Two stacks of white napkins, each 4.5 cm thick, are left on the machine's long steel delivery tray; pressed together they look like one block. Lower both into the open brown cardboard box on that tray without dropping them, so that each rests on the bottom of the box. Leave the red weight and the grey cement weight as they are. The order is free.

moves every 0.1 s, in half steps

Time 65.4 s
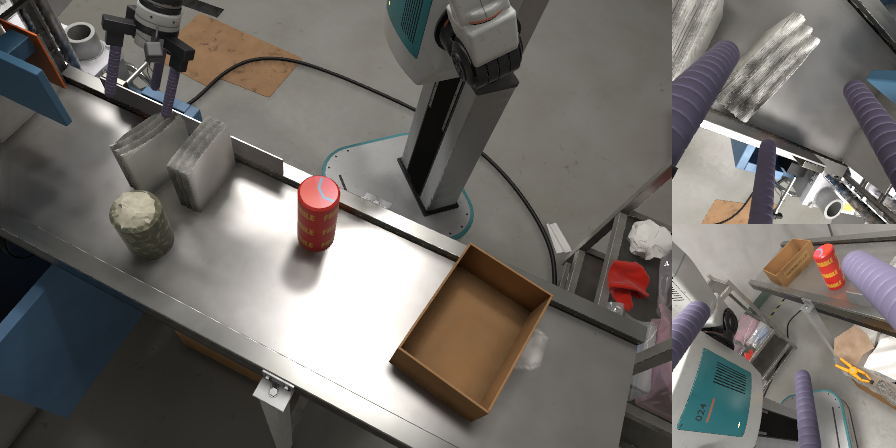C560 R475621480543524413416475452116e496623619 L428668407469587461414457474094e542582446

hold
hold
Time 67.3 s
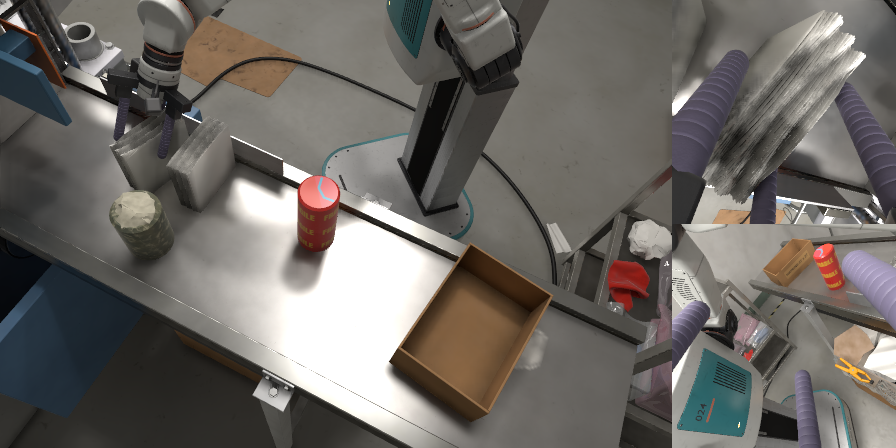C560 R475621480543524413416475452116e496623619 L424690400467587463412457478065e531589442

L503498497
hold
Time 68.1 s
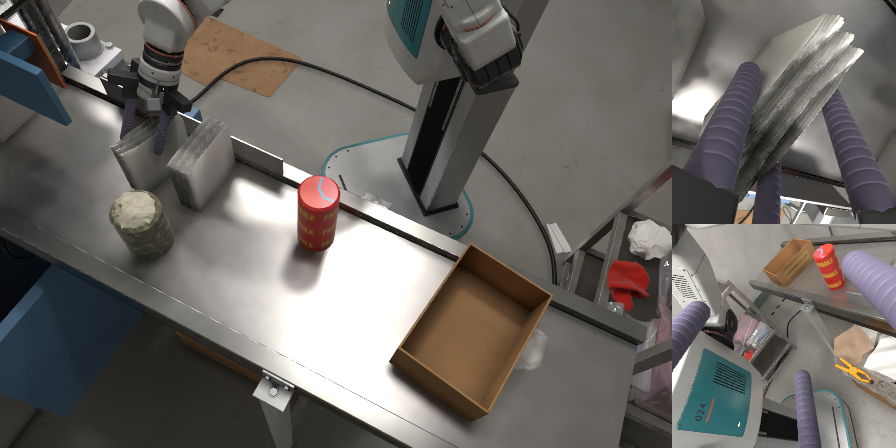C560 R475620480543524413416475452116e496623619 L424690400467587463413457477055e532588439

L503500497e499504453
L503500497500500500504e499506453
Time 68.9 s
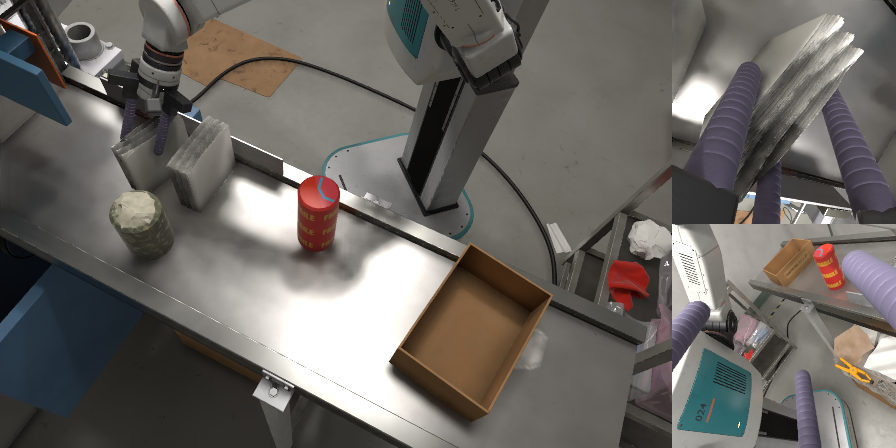C560 R475621480543524413416475452116e496623619 L424690400467587463413457478055e534590418

Le495520449
Le497524450
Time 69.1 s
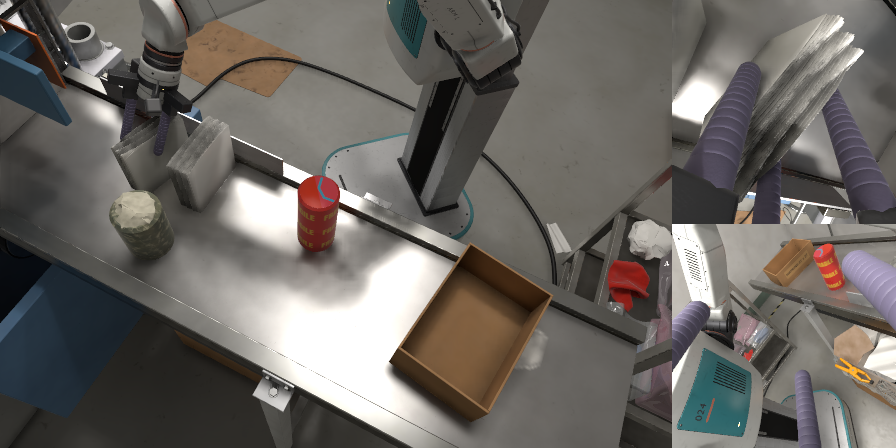C560 R475620480543524413416475452116e496623620 L424690400467587463413457477055e534592413

Le495526449
Le494528450
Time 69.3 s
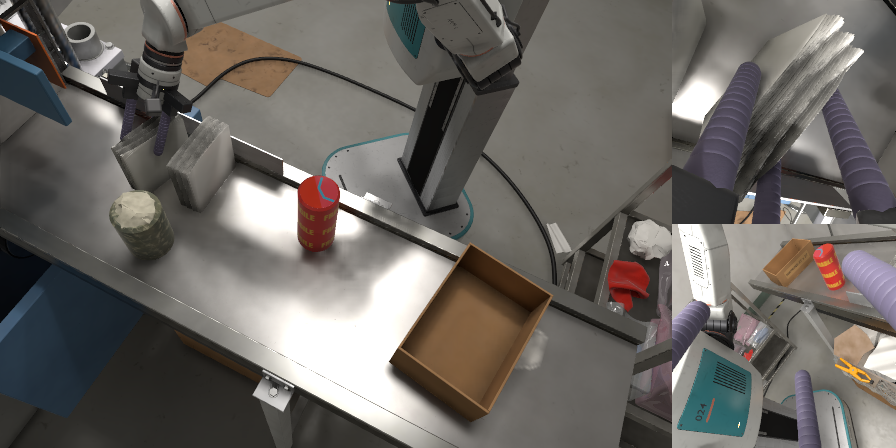C560 R475621480543524413416475452116e496623620 L424690400467587463413457478055e534594407

Le494532450
Le494534453
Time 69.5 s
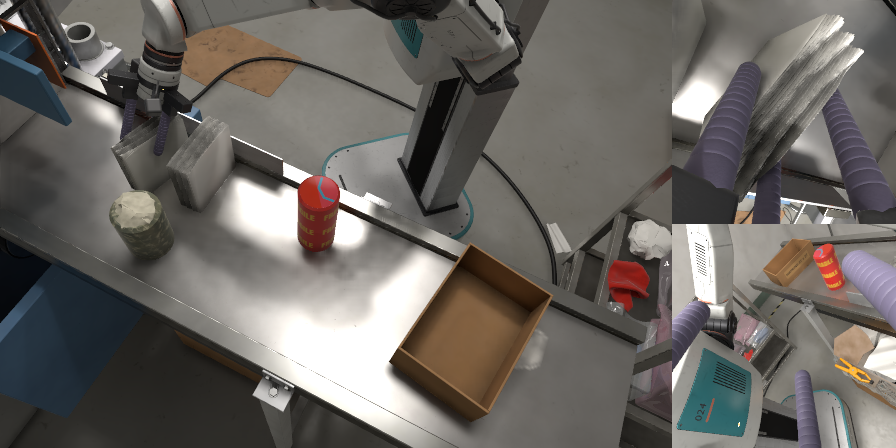C560 R475621480543524413416475452116e496623620 L424690400467587463413457477055e534597402

Le492536454
Le493538456
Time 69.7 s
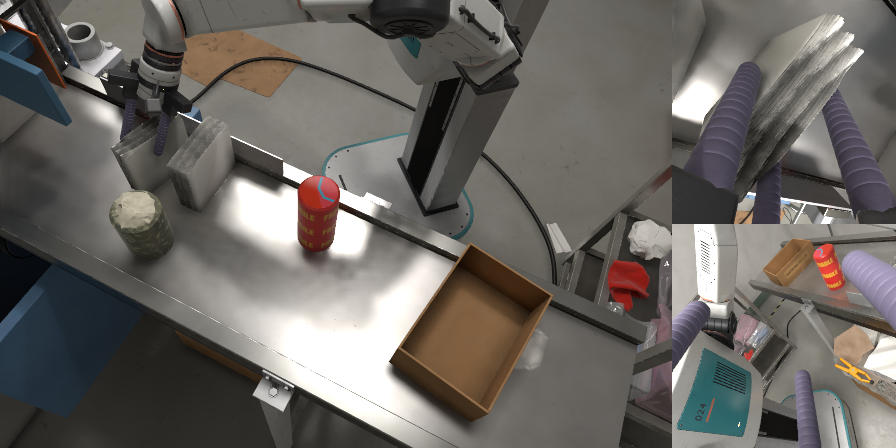C560 R475620480543524413416475452116e496623620 L424690400467587463413457478055e534601396

Le492542457
Le492542460
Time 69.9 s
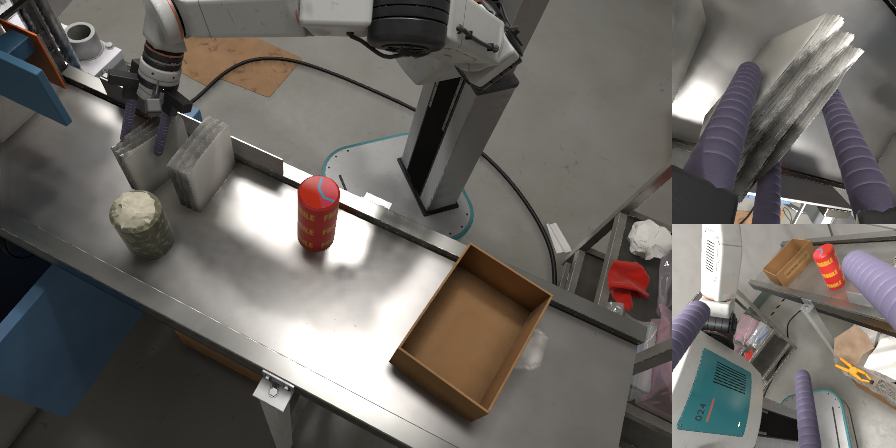C560 R475621480543524413416475452116e496623620 L424690400467587463413457477055e534605391

Le491544462
Le491544465
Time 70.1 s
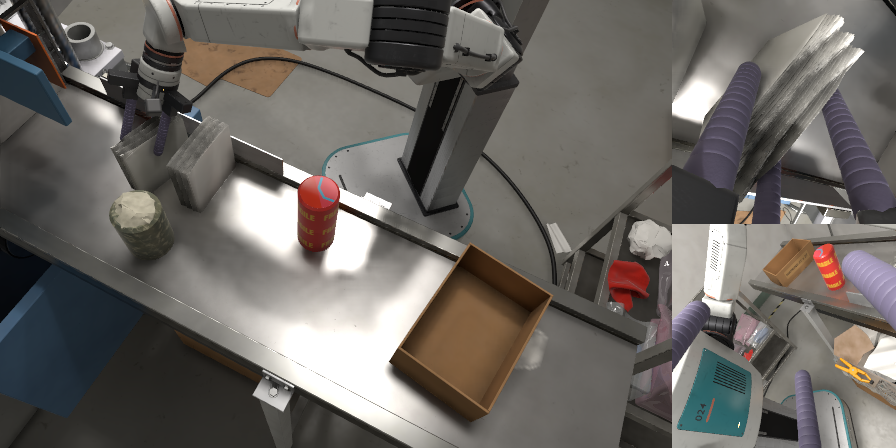C560 R475621480543524413416475452116e496623620 L424690400467587463413457477055e534609387

Le490546467
L503496500e489542472
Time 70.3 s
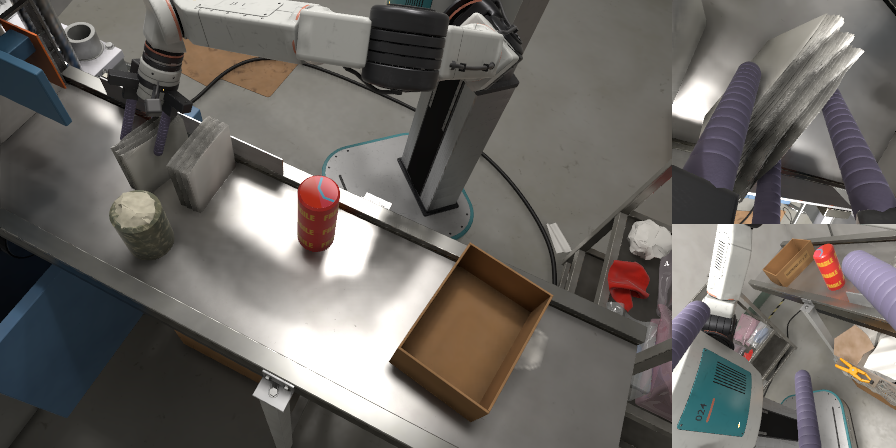C560 R475620480543524413416475452116e496623620 L424690400467587463413457477055e533614383

L503486500e494522487
L502468499e498500501
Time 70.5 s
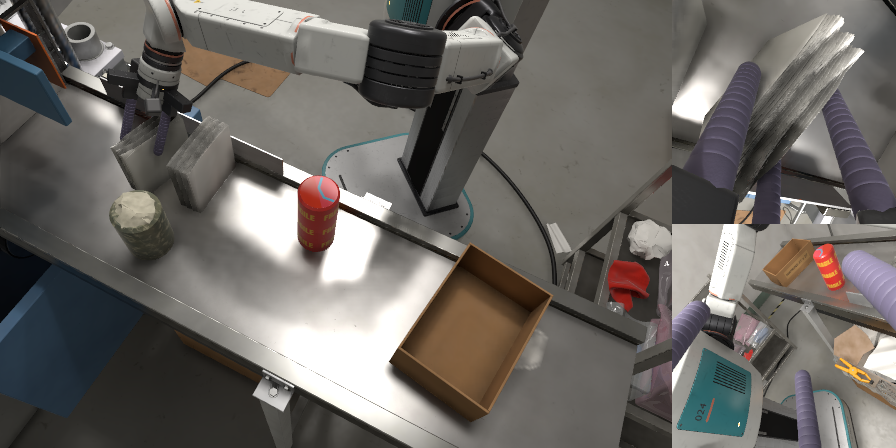C560 R475621480543524413416475452116e496623620 L424689400467587463413457477055e533616381

L502444499e504486507
L503424497e508480512
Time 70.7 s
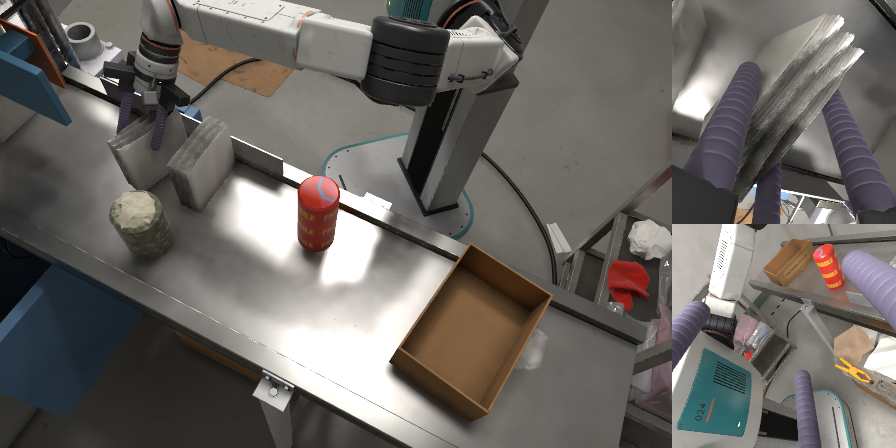C560 R475621480543524413416475452116e496623620 L424684400467587463413457477055e534614382

L502408490e510476512
L500400482e509476513
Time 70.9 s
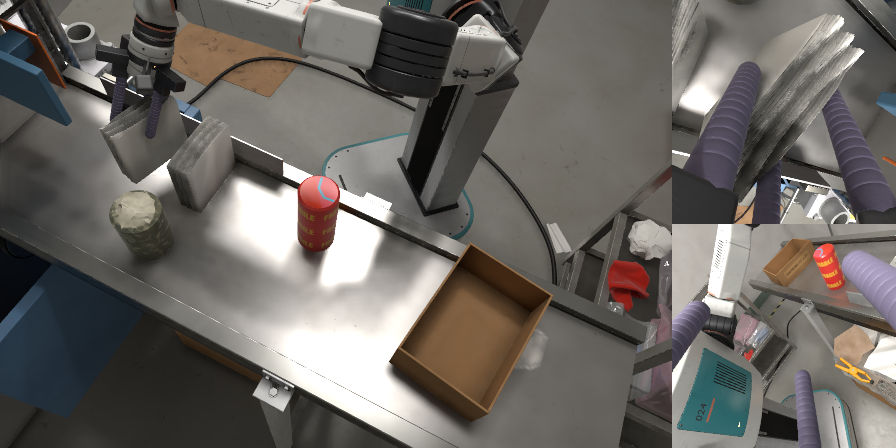C560 R475621480543524413416475452116e496623620 L424674399467587463413457478055e536612383

L501400473e508478512
L502402466e508482512
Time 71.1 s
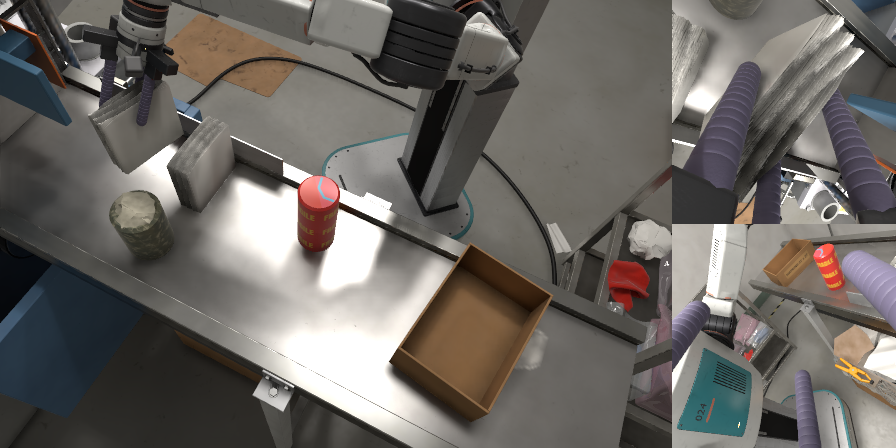C560 R475620480543524413416475452116e496623620 L424663396467587463413457477055e537609384

L507404459e509482508
L519408455498498501500e515484503
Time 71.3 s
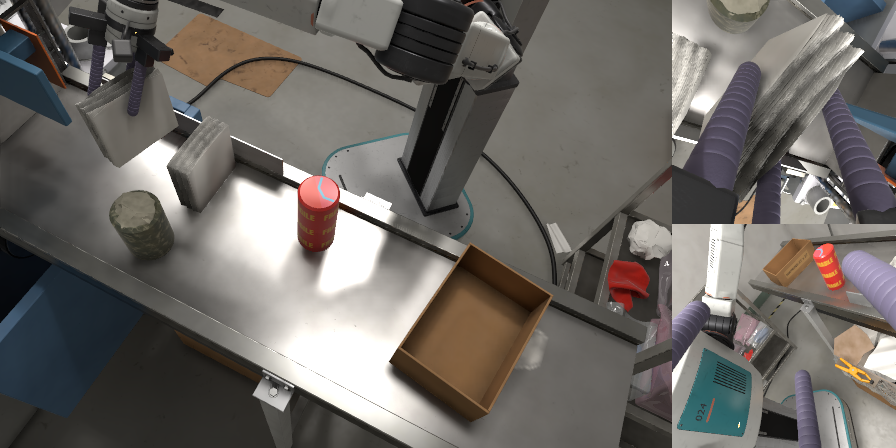C560 R475621480543524413416475452116e496623620 L424652392467587463413457477055e539607384

L534416447e526486493
L548428443e535490483
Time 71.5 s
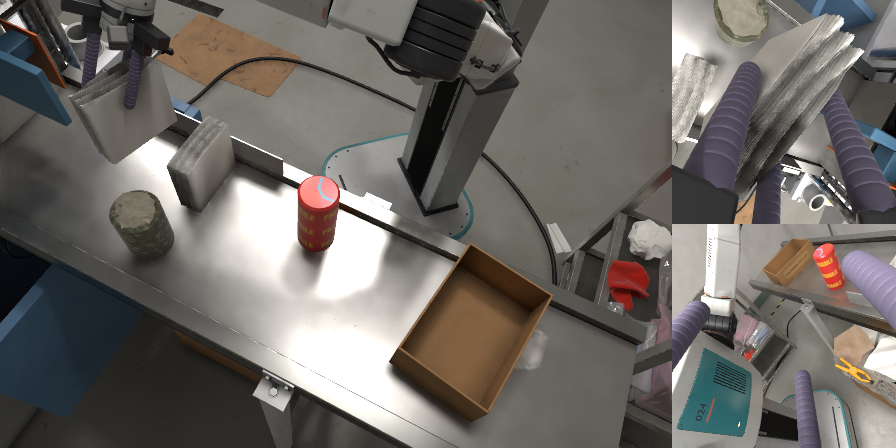C560 R475621480543524413416475452116e496623620 L428643386467587463413457477055e543605384

L561442439500498500500e547494472
L574460439e557498464
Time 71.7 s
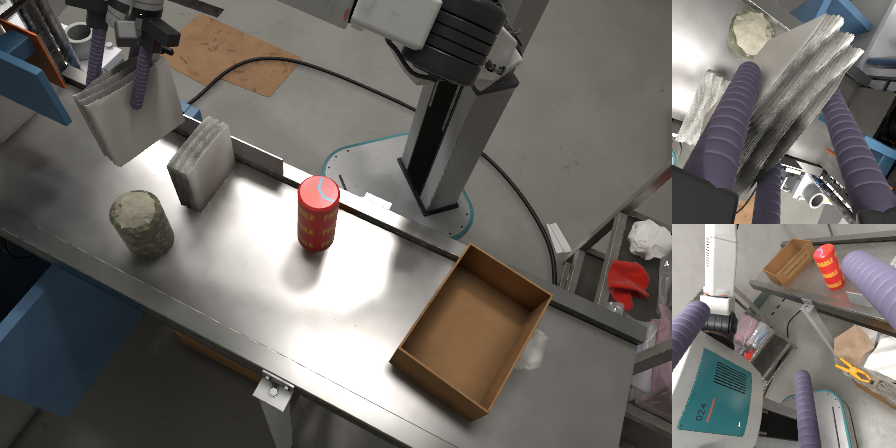C560 R475620480543524413416475452116e496623620 L434636380467587463413456476055e549604380

L582476439e564506458
L588486443499498498500e568512457
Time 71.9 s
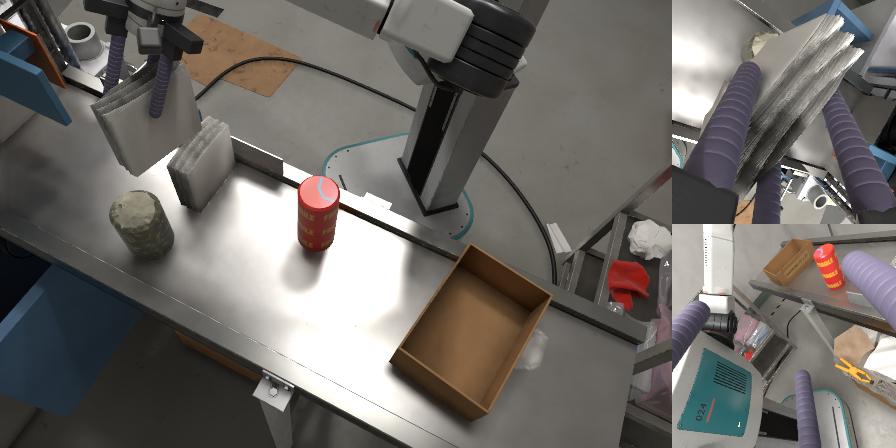C560 R475621480543524413416475452116e496623620 L443633373466586462413456476055e557604375

L591496446e571518457
L592504447502498499500e571526457
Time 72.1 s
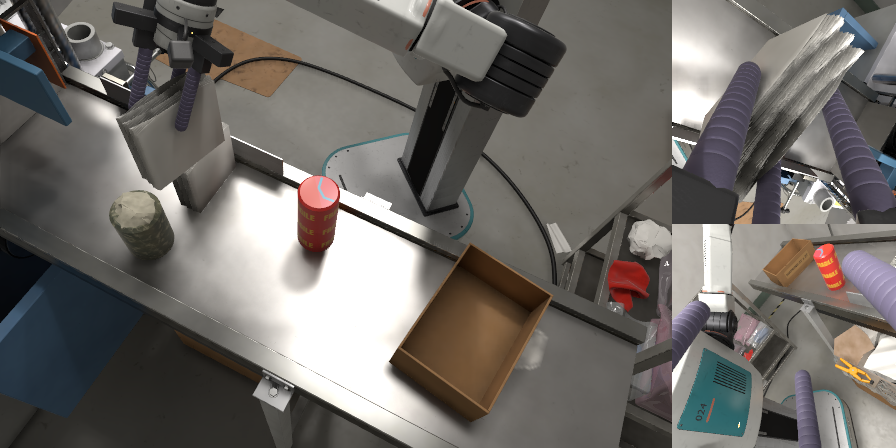C560 R475620480543524413416475452116e496623619 L453633367467586462413456476055e566606370

L592508450502496499500e571532460
L593512452e571538463
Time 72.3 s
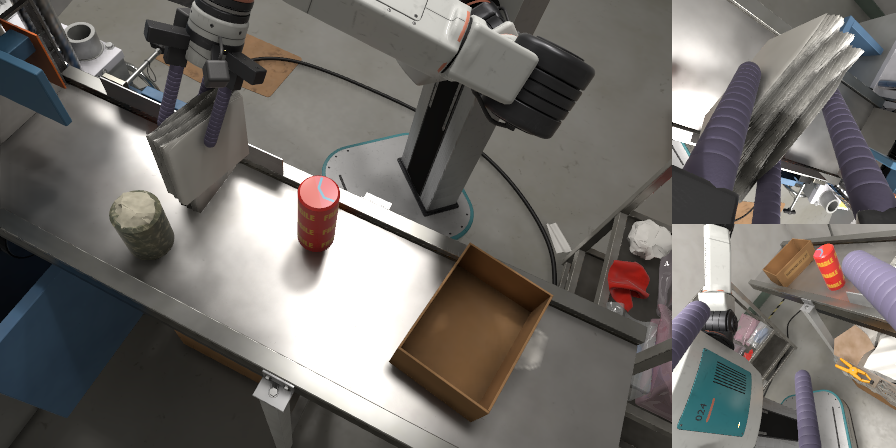C560 R475621480543524413416475452116e496623619 L463634361467586462414456475055e575610365

L591514453e568548462
L593516454500498497500e561560461
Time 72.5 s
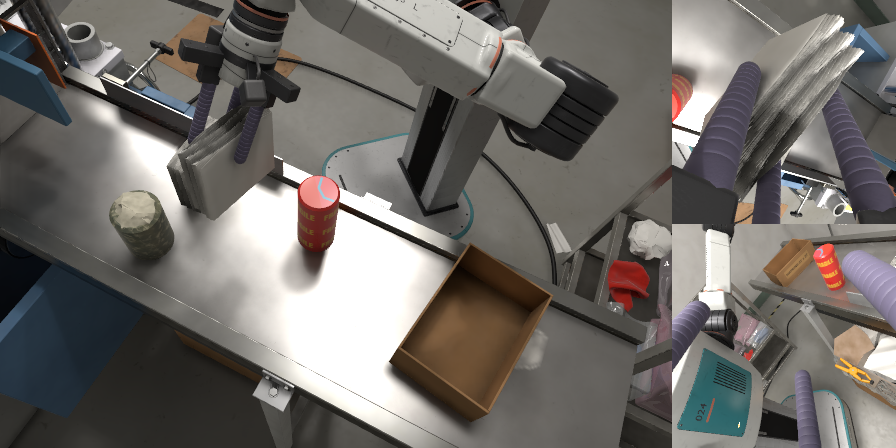C560 R475621480543524413416475452116e496623619 L473635356467586462414456475055e584616361

L593518454e557572462
L593518454e552582466
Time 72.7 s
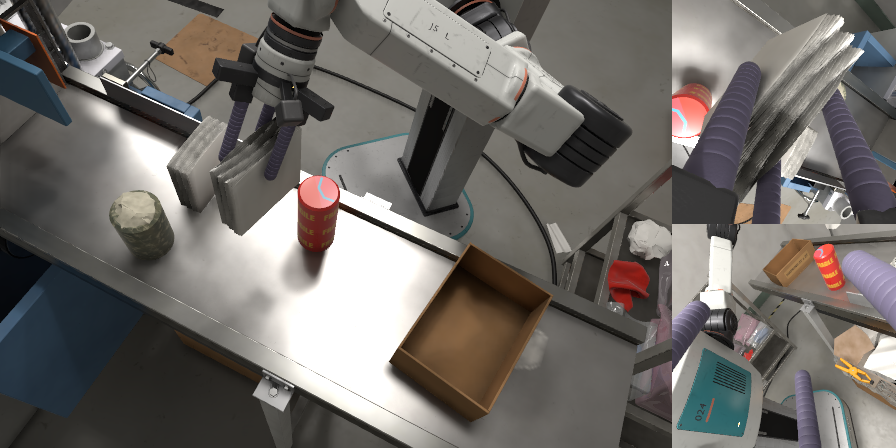C560 R475620480543524413416475452116e496623619 L483637351467586462414456475055e591624356

L594520456500498497500e550582473
L592520457500496497500e548578479
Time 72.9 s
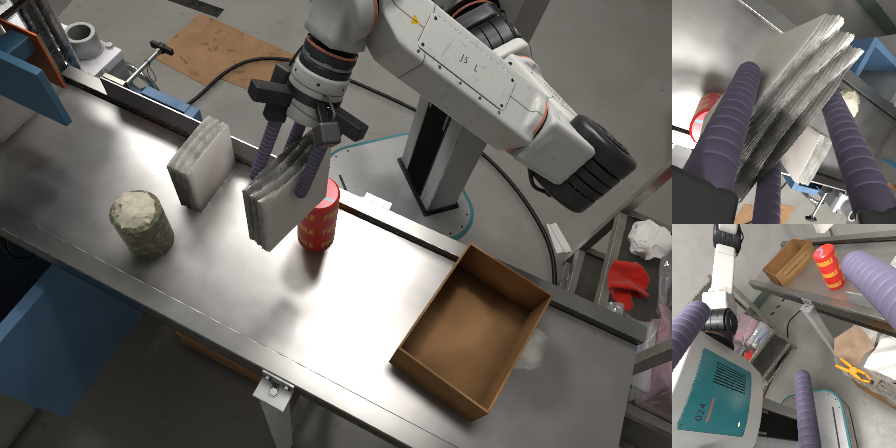C560 R475621480543524413416475452116e496623619 L494640345467586462414456474055e597634353

L594520459e548580485
L594522459e545582491
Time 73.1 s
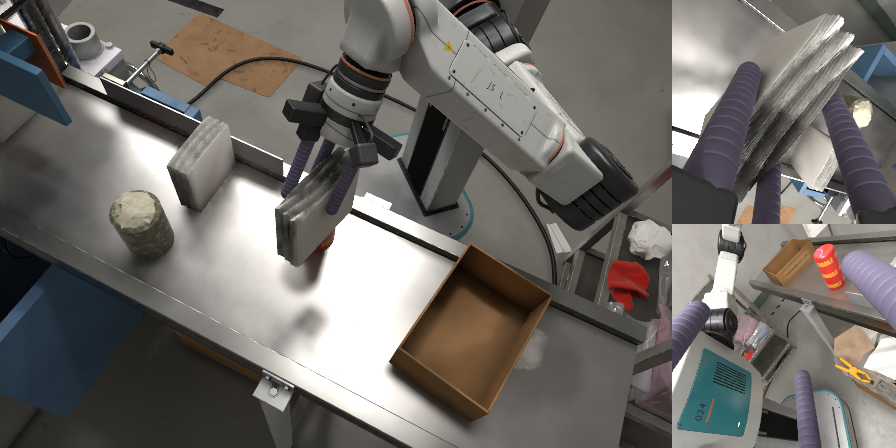C560 R475620480543524413416475452116e496623619 L504642341468586461414456473055e603644351

L592522460499498498500
L592520460
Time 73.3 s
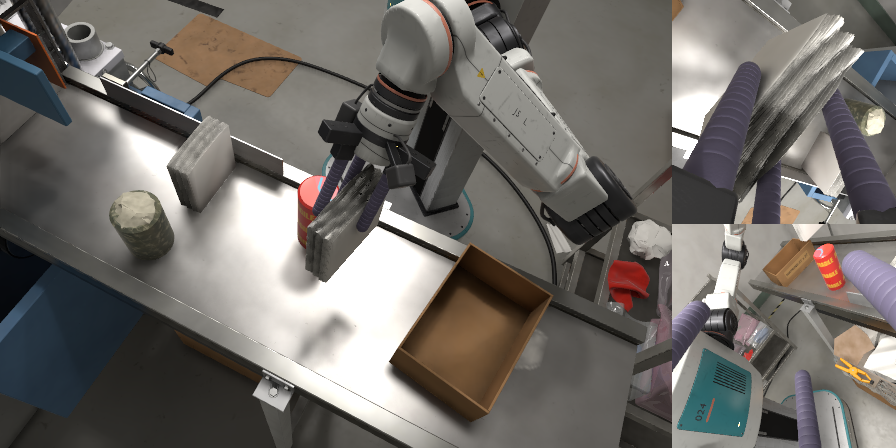C560 R475621480543524413416475452116e496623619 L514645336468586461414456473055e608654351

Re496498495 L595520460500496497500e542568506
L594520462e549558511
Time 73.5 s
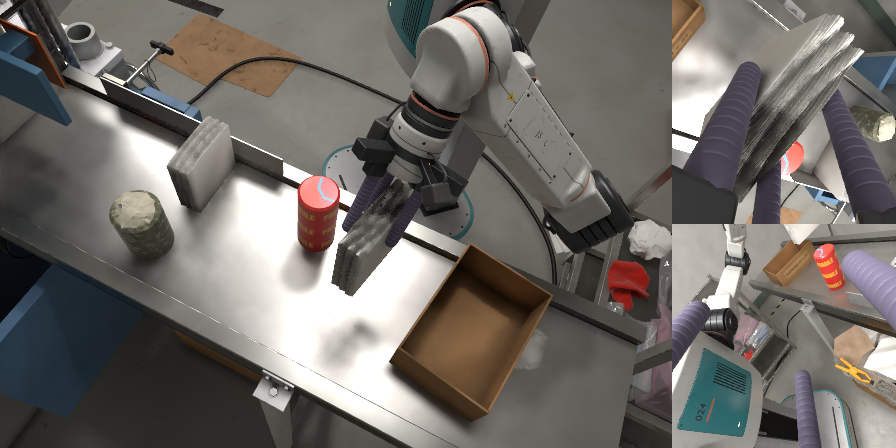C560 R475620480543524413416475452116e496623619 L523647332468586461414456473055e612661351

L607524455500496497500e562560520
L620524452e572560528
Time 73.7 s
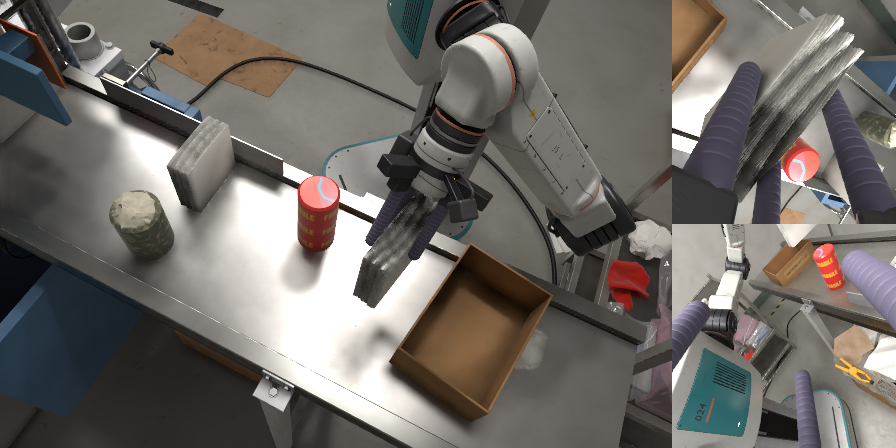C560 R475621480543524413416475452116e496623619 L533649328469587461414457472055e618667353

L614520457e570546532
L599518462500498500500e563532533
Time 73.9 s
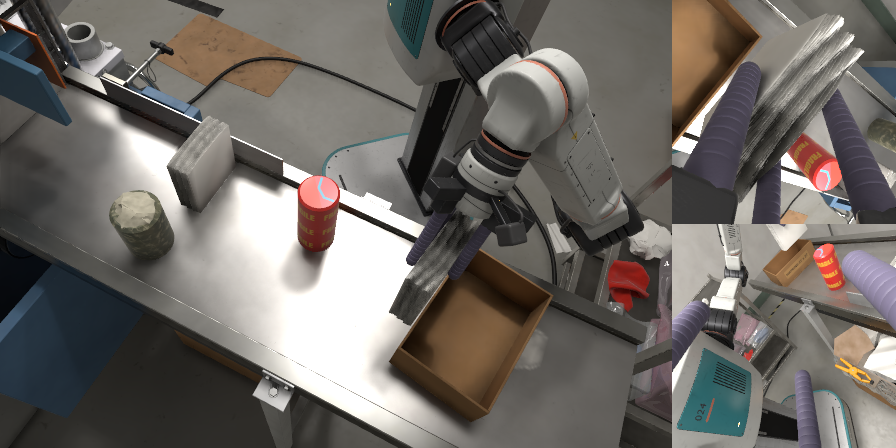C560 R475620480543524413416475452116e496623619 L546652322469587461415456472055e626673357

L593518464e560526536
L590520467e560524538
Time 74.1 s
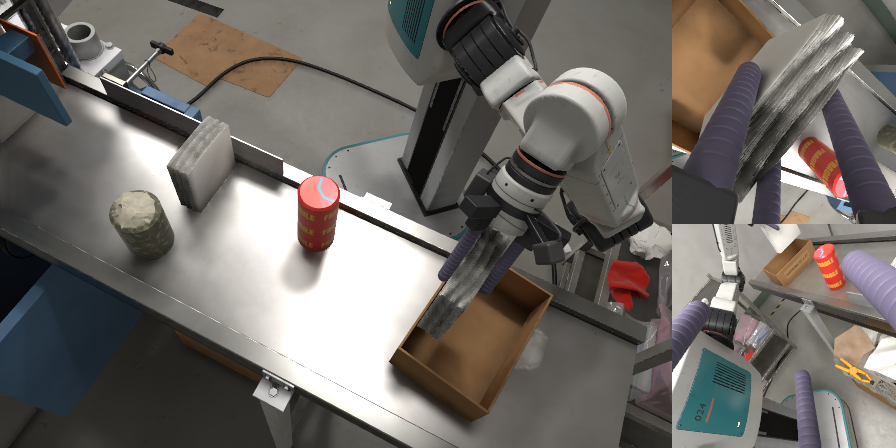C560 R475620480543524413416475452116e496623619 L556654318469587461415456471055e633677361

L587522470e555520540
L579522472e548518538
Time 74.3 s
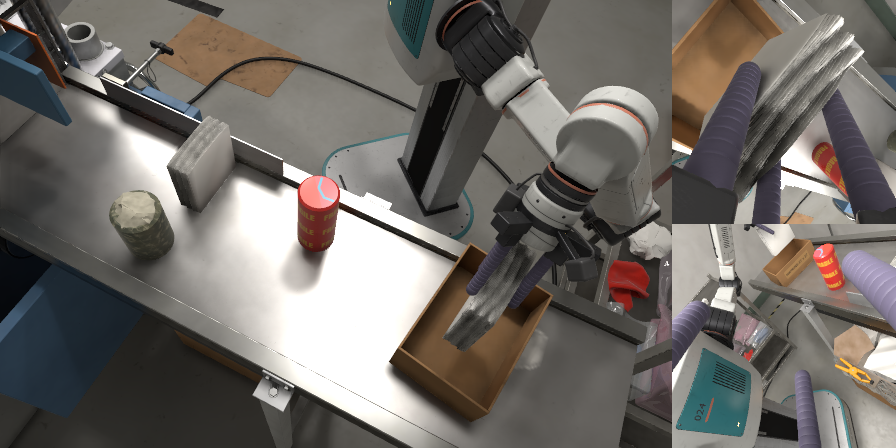C560 R475621480543524413416475452116e496623619 L566657314469587461415456471055e640679366

L554522483e537516531
L530520492e523510520
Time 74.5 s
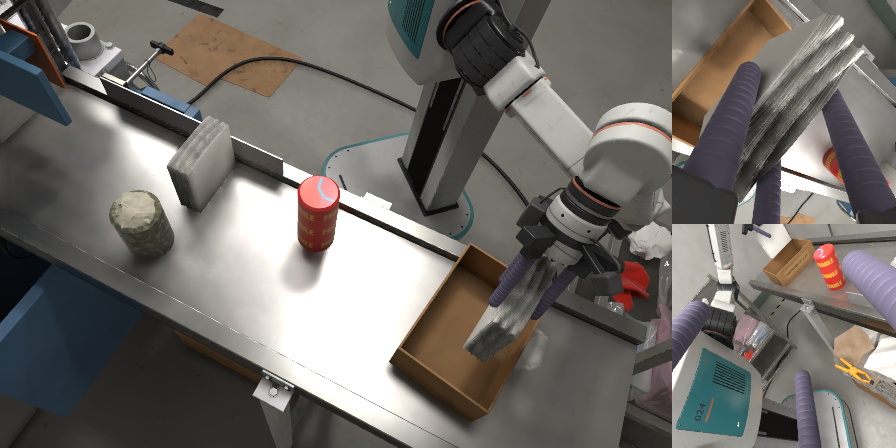C560 R475620480543524413416475452116e496623619 L573660312469587461415456471055e644681370

L513510500e512506511
hold
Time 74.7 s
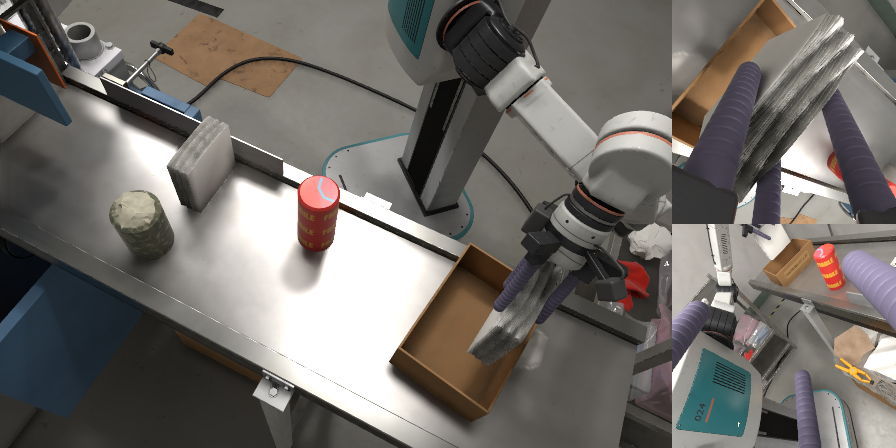C560 R475621480543524413416475452116e496623619 L574661311469587460415456471055e646682371

hold
hold
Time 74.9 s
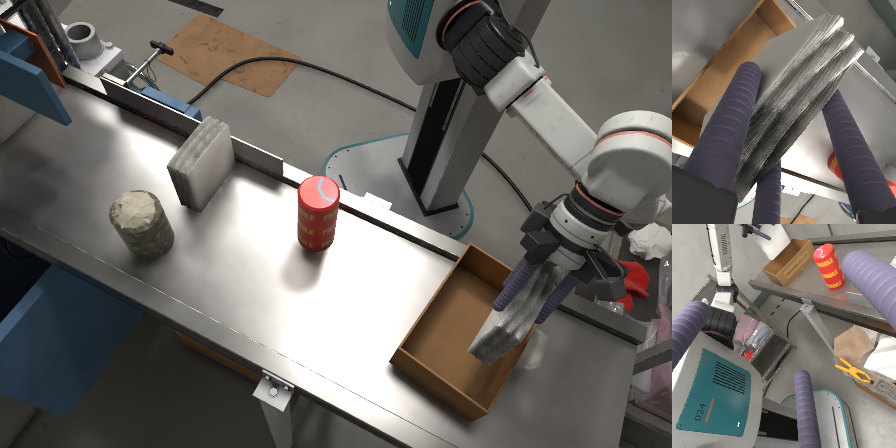C560 R475621480543524413416475452116e496623619 L574662312469587460415457471055e646682371

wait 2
L501496504
L501496507
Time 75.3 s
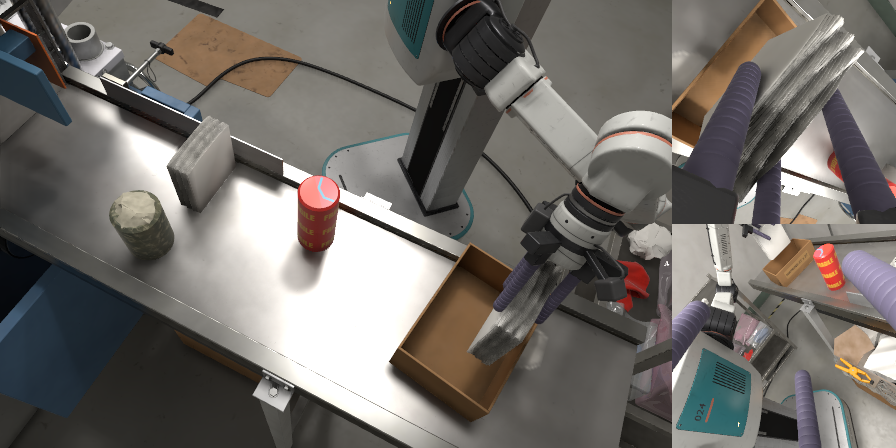C560 R475621480543524413416475452116e496623619 L574661312469587460415456471055e646682371

hold
hold
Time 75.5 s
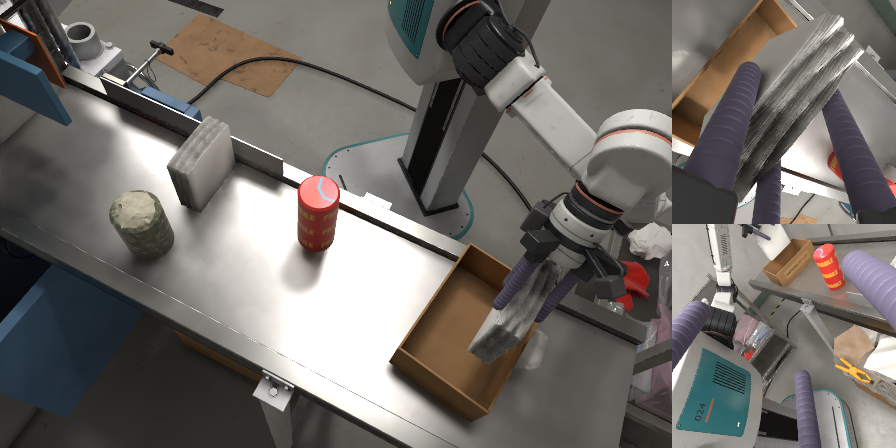C560 R475621480543524413416475452116e496623619 L574661312469587460415457471055e646682371

hold
L501514502500498500500e505504506
